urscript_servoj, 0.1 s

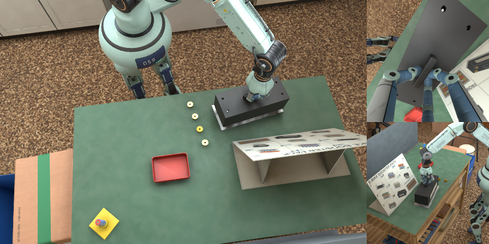R joints -23 40 84 -1 52 36, 532 226 139, 0 1 -100, 98 -22 -1, 7, tips 0 -22 146, 5 4 146, -5 3 145. Torso joints 321. Base. Camera 850 -241 1097, -35 18 -92, 51 86 -3
servoj([-0.3962, 0.7010, 1.4656, -0.0212, 0.9095, 0.6316])
rq_move(242)
set_thumb([0.000, -0.022, 0.146])
set_index([0.005, 0.004, 0.146])
set_middle([-0.005, 0.003, 0.145])
set_torso([0.321])
set_base([0.000, 0.000, 0.0000])

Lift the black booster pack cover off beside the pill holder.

servoj([-0.3968, 0.6883, 1.4673, -0.0201, 0.9210, 0.6313])
rq_move(216)
set_thumb([0.000, 0.002, 0.132])
set_index([-0.023, -0.013, 0.119])
set_middle([0.024, -0.014, 0.119])
